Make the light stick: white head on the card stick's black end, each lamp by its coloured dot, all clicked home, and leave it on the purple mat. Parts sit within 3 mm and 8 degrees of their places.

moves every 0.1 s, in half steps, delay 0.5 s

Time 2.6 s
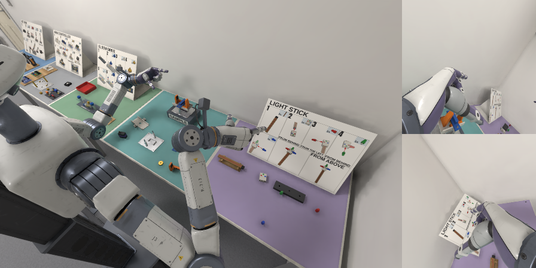C550 R533611352545537581587502451072t515488623i515606624m506543574r490540566l479539560e498643260 L439637463579511440441537428072t515512623i515394624m506457574r490460566l479461560e347677413

R500456500e502456500 L500456500e500458500
R500458500e500458500 L500458500e500458500
R500458500e500458500 L500458500e500458500
R500460500e498460500 L500460500e500458498
R500458500e500458500 L500458500e500458500
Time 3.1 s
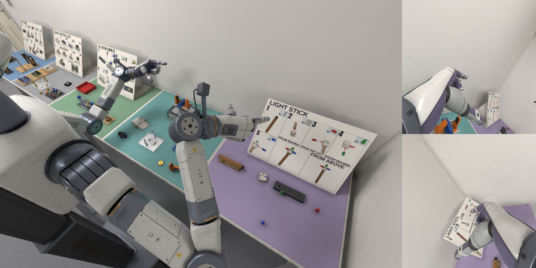C550 R533599352545536582587502451072t515488623i515606624m506543574r490540566l479539560e498632260 L439625463579511440441537428072t515512623i515394624m506457574r490460566l479461560e347668413

R500460500e498460500 L500462500e500460498
R500458500e500460500 L500460500e500458500
R500458500e500460500 L500460500e498458500
R500458500e500458500 L500458500e500458500
R500458500e500458500 L500458500e500458500
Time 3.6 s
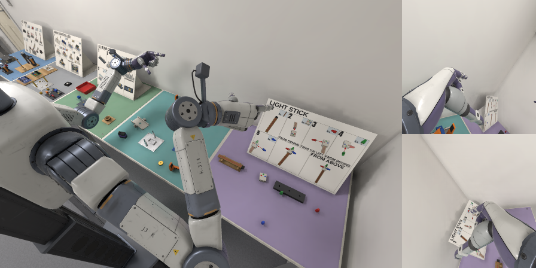C550 R533588352545537581587502451072t515488623i515606624m506543574r490540566l479539560e498621260 L439614463579511440441537428072t515512623i515394624m506457574r490460566l479461560e347656413

R500464500e496462499 L500462500e500460498
R500474500e492472498 L500472500e499464496
R500488500e494486499 L500488500e499480496
hold
L500500500
